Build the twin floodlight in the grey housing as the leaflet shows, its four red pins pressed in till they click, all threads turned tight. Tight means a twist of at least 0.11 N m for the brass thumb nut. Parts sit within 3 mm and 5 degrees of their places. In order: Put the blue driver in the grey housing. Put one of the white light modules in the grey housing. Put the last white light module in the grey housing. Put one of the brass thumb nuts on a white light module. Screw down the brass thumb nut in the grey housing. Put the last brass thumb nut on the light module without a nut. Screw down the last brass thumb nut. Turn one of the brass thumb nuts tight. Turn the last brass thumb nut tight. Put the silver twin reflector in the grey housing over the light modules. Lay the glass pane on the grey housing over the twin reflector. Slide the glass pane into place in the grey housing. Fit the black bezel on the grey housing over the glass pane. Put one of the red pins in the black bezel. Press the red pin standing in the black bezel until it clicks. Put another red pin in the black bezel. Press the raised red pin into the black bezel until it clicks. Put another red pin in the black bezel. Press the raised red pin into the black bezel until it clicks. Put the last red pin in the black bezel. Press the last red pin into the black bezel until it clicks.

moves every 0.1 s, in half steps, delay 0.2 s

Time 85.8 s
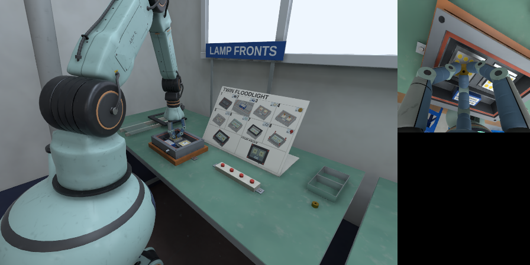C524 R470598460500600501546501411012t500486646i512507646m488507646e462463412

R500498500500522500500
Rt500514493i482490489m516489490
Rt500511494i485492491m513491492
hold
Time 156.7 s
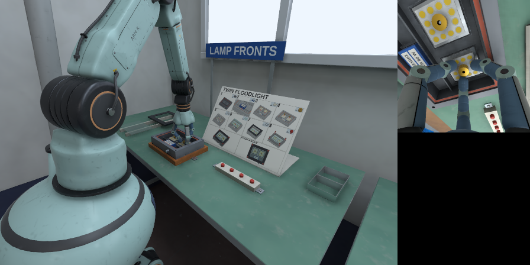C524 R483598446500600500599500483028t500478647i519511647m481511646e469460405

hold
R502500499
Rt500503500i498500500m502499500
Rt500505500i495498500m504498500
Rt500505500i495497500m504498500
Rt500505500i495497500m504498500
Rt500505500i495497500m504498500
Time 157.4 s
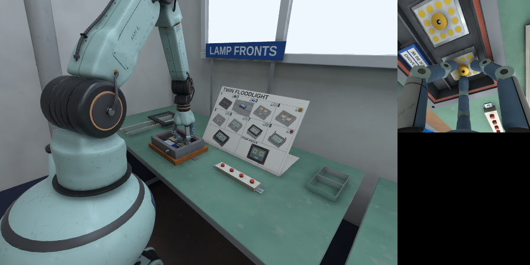C524 R483598446500600500599500483022t500481647i516510647m483510647e469460405

Rt500501500i495497500m504498500
Ri499499499m502499500
Rt500510495i488493493m511493494
R500502500t500522488i475485482m524486483
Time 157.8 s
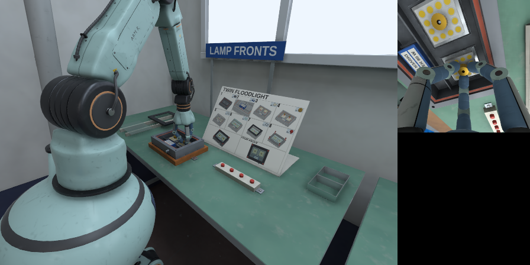C524 R483598446500600500599500483016t500484647i513508648m486508647e469460405

Rt500531479i465479468m534480469
Ri466479468m534480469
Ri468479469m533479470
hold
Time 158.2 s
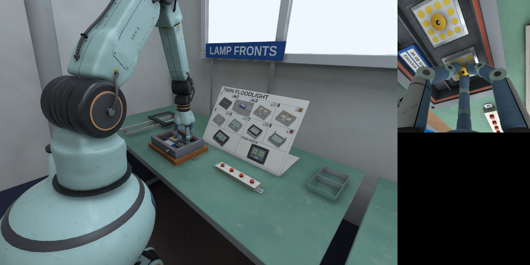C524 R483598446500600500598500483010t500486646i509508646m489508646e469460406

R499498498500506500500m532478470
R499498498500518500500i469478470
R500498497500524500500
R499498498500524500500
R500498500500524500500
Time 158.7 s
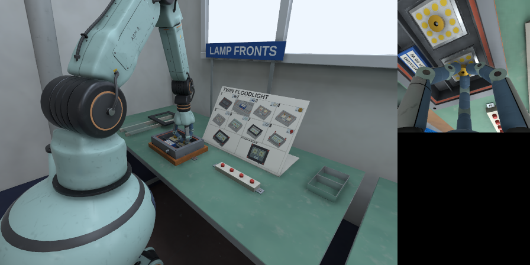C524 R483598446500600500597500474010t500486646i510507646m490509645e469460406

R500498500500526500500i467480470m530476471
R500498500500526500500
R500498500500526500500i465482470m528474472
R500498500500526500500
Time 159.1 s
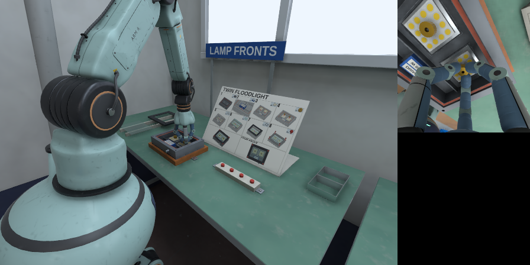C524 R483598446500600500591500459010t500486646i511505646m492510645e469460406

R500498500500524500500i464484469m525472472
R501498502500524500500
R501498502500526500500
R500498500500526500500i464486469m523470472
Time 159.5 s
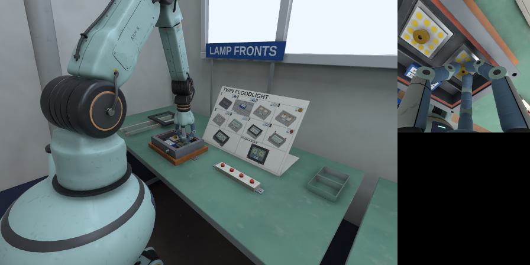C524 R483598445500600500581500441011t500486646i513503646m494511645e469460405

R497498500500526500500t501530480i465488471m524469471
R496498498500518500500
Ri466490473m523467471
Rt501530479m523466470
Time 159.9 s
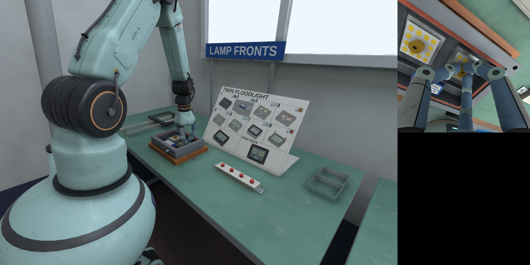C524 R483598446500600500570500428009t500486646i510502645m493512645e469460406

hold
Rt501530480i466491474m522465470
hold
Rt501530480i466492474m522464469
Rt501530479i466493474m521463469
Rt501530480i466493475
Rt502530480i466494475m521462469
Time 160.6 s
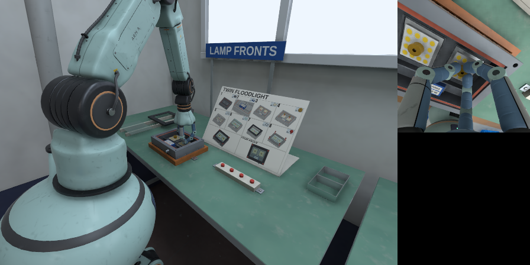C524 R483598446500600500567500426009t500486646i510502645m493512645e469460406

Rt502530479
Rt502530479i466494475m520461468
Rt502530479i466495475
Rt502530479
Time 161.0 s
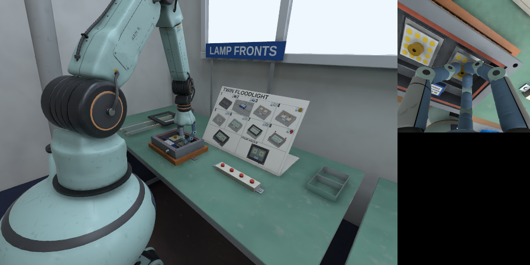C524 R483598446500600500567500426009t500486646i510503645m493512645e469460406

Rt502531479
Rt502531479
Rt502530479
Rt502530479i466495475
Rt502531479
Rt502531479
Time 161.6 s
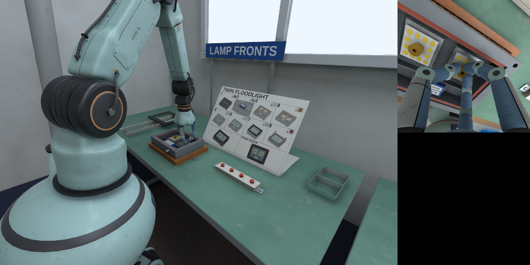C524 R483598446500600500567500426009t500486646i509504645m492512645e469460406

Rt502531479
Rt502530479i465495475
Rt502530479
Rt502531479
Rt502531478
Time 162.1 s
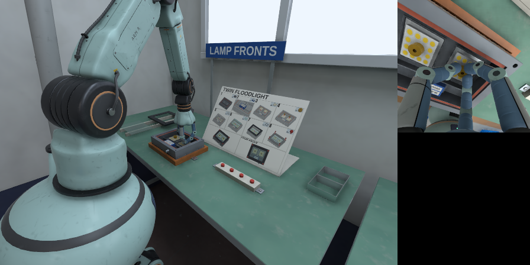C524 R483598446500600500567500426009t500487645i509504645m492512645e469460406

Rt501520489i477494486m520473479
Rt500503498i496499498m503495498
Rt500498500i501501500m499501500
Rt500497500i502503500m496501500
Rt500494500i506505499m493501500
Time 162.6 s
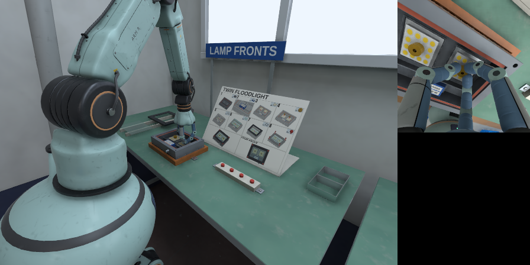C524 R483598446500600500567500426012t500485646i511504646m492513645e469460405

Rt500493500i506506500m492500501
Rt500496500i506506500m493499501
Ri503503501m495498501
R500498500t500500501
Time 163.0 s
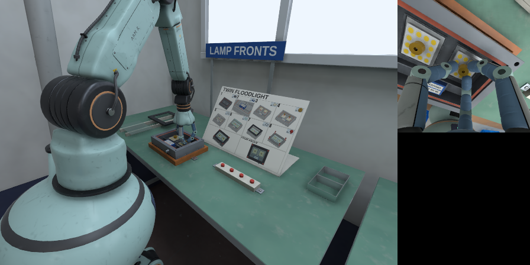C524 R483598446500600500567500426025t500478646i517509646m485514646e469460405

R500490500
R500482500500496500500m499499500
R497480502500486500500
R489482511500478500500
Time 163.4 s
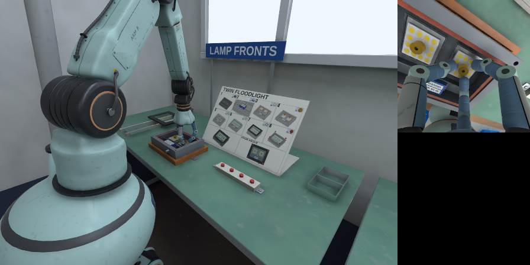C524 R483597446500600500568500426028t500478647i519511646m481512646e469458404

R478486524500474500500
R469490535500472500500
R462496542500474500500
R460502544500474500500
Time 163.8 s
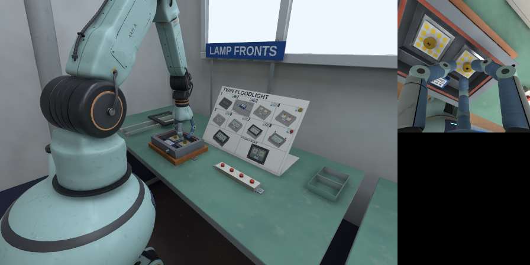C524 R479593449500600500579500438028t500478647i519511646m481511646e466457404

R462508540500474500500
R471512531500474500500
R482516519500474500500
R492518509500474500500
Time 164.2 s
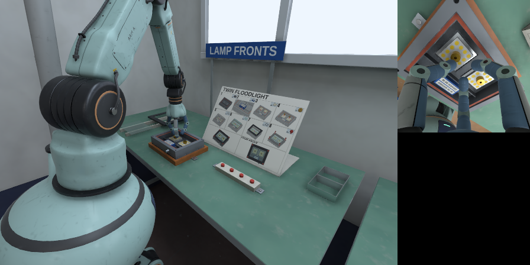C524 R472594457500600500588500453028t500478647i519511646m481511646e462460408

R498516504500474500500
R500514500501478502500
R500510500501488502500
hold
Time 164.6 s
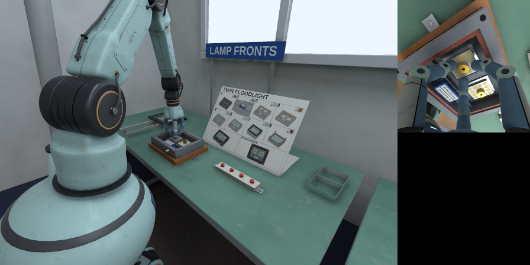C524 R470597460500600500596500474028t500478647i519511646m481511646e462463412

hold
R500502500t500504499i498498500m503499500
Rt500506499i497497500m504498500
R498502501t500505500i497498500
Rt500504500i496498500m504498500
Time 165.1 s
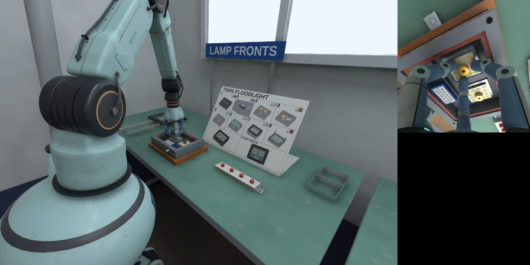C524 R470598460500600500597500477025t500480646i518510646m482510646e462463412

Rt500504500i496498500m504498500
Rt500505500i496498500m504498500
Rt500499500i501500500m504498500
Rt500499500i501500500m505498500
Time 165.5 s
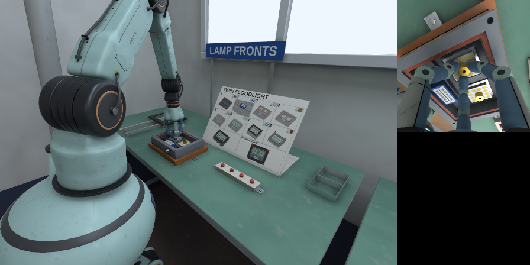C524 R469598460500600500597500477016t500485647i514508647m485508647e462463412

Rt500505498i494496498m505497498
R501502502t500518491i479488487m519489487
Rt500528483i468481474m530483474
Rt500531479i465480468m535480468
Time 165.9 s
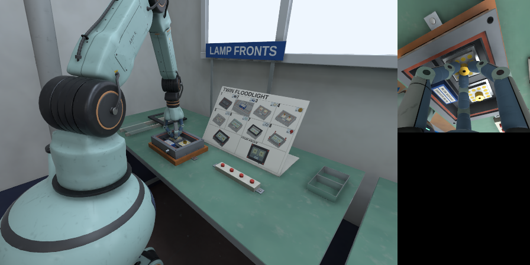C524 R469598460500600500597500477012t500486646i513507646m488507646e462463413

Rt500530480i465480469
Rt500529480i466480470m534481470
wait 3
R501500502500508500500
R501500502500518500500
R501500502500524500500
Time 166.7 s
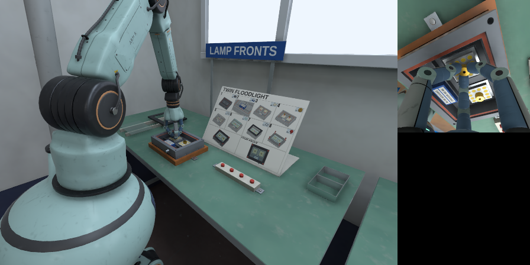C524 R469599460499600500597501476010t500488646i512507646m489507646e462464413

R501500502500524500500
R501500502500524500500
R501500502500524500500i464482470m532478470
R501500502502524499500
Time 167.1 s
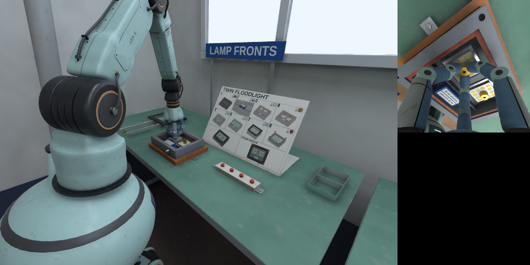C524 R469599460499600500592501461011t500488646i513505646m490508645e462464413

R501500502502524499500i462484469m530477470
R501500502500526500500
R501500502498526501500i461486469m529475471
R501500502500526500500
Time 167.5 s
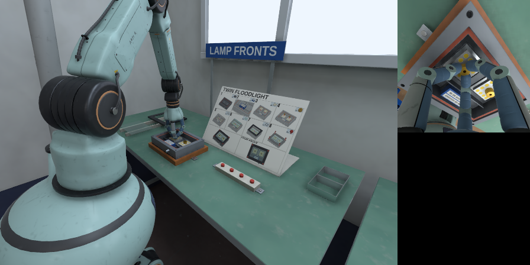C524 R469599460500600501584500445011t500488646i515504646m492510645e462463413

R501500502500526500500i460488469m527473471
R500498500500524500500t500528481i462490471m526472472
R500498500500524500500t500522486i467495479m519474480
R499500498500516500500t500525484i465494476m522472476
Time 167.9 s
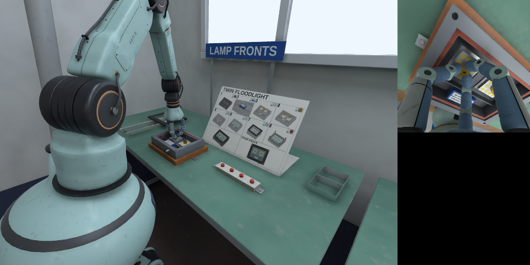C524 R470599460500600500572500430011t500488646i513502645m492512645e462464413

Rt500527482i462492472m525469471
Rt500529480i461492470m527468468
Rm526468470
Rt501529480i460493470m525468470
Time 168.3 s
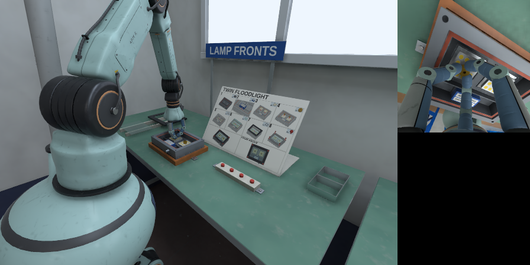C524 R470599460500600500566500424011t500488645i513502645m492512645e462463413

R500498500500508500500i460494471m525467470
R500498500500516500500
R500500500500520500500t501528481i460495471m525466470
R502500499500518500500
R499500498500512500500t501528481i459496470
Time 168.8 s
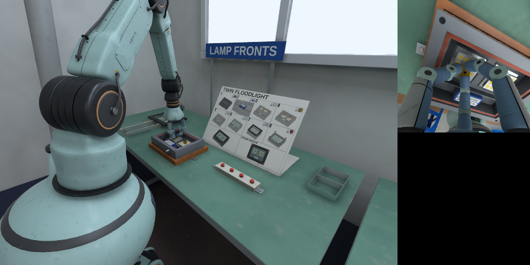C524 R470599460500600500559500419010t500489645i513503645m489508646e462464413

R499500498500506500500
hold
hold
R496500485t500521484i471479471m529498479
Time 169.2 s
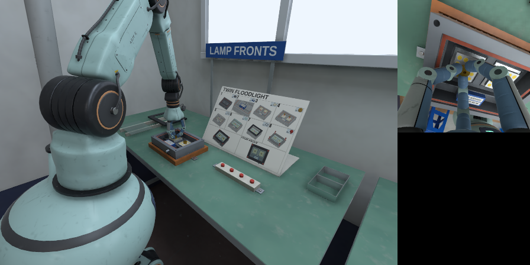C524 R470598462500600501554501416006t500492644i510506645m491492641e462464413

Ri474480474m529499480
Rt500522484
hold
Rm530498480
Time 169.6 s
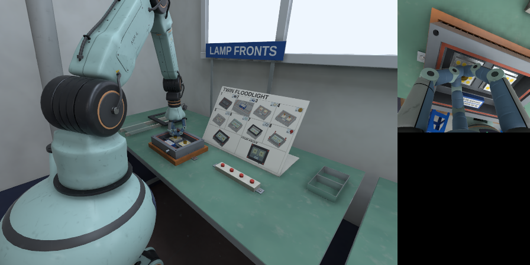C524 R471598462500600501554501416000t500495643i504502642m491490639e462464413

hold
Ri473484474m530498479
Rt500492504i506504504m502515507
R490502485
Rm504514506
Rm504511505
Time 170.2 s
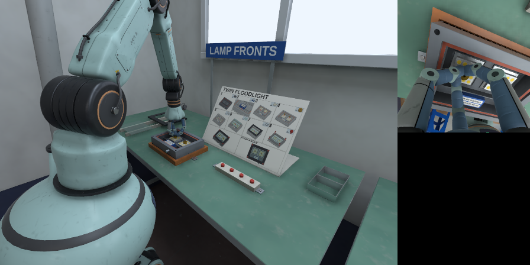C524 R471598462500600501554501416001t500494643i506503643m490490641e462463413

Rt500504499i492499497m508508500
Rt500516491i476490485m522500487
Rt500526482i465484472m534493473
Rt500528480i463482467m534493471
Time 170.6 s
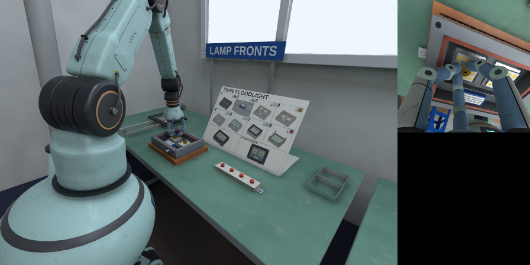C524 R469598461500600501554500416009t500489646i514504647m491493645e461463412

Ri466487472
Ri470490475
Rt500495502i507508505m493509504
Rt500487502i514512505m485514504
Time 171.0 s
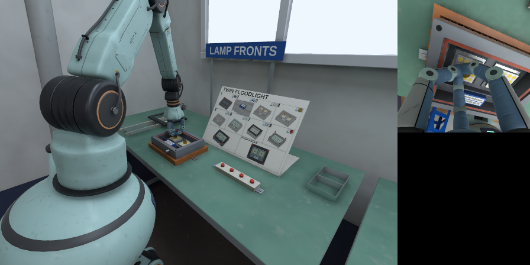C524 R470598462500600501554501416002t500491645i507497641m493492643e461463412

hold
Ri511513504m490512502
Ri504511502m498510501
Ri500505501m499505501
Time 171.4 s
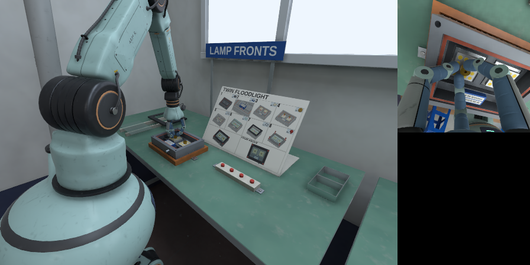C524 R469598460500600500554500416020t500481647i517503645m482502646e461463412

Rm501504501
R500502500500468500500m501503500
R500502500500424500500
R500502500500400500500m501502500
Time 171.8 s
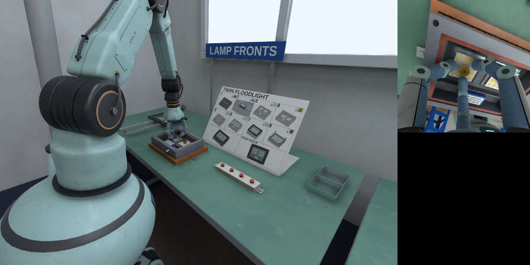C524 R470598460500600500554500416029t500478647i520512647m480510647e462463412

R500502500500396500500i501499500m500500501
R500500500500426500500m500499500
R501500502500468500500i501498500
R501502502500492500500
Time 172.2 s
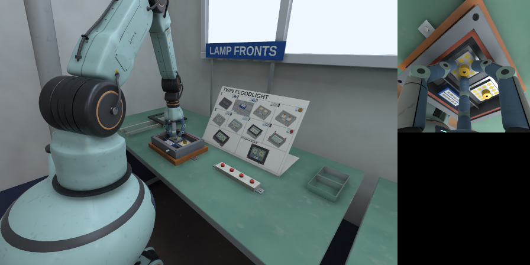C524 R470598460500600500596500473028t500478647i518512647m481512647e462463412

hold
Rt500503500i499499500m502499500
Rt500506500i496498500m504497500
Ri496498500
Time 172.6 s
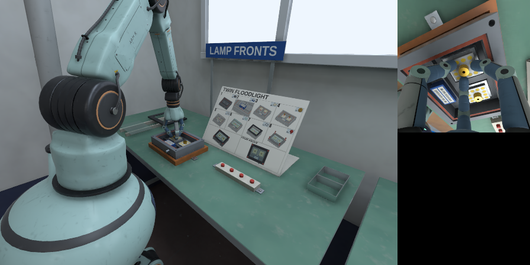C524 R470598460500600500598500480027t500478647i518511646m481511646e462463412

Rt500506500i496498500m504497500
Rt500505500i496497500m504498500
Rt500505500i496497500m502499500
Rt500503499i498499499m502499499
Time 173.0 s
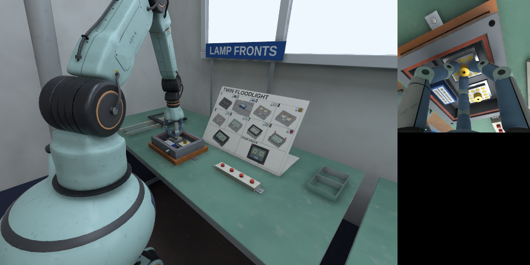C524 R470598460500600500598500480017t500485647i514508647m485509647e462463412

Rt500514492i483491489m517490489
R500502500t500525484i471483477m530482477
Rt500530478i465480468m536479468
Rt500528480i466481470m536480469
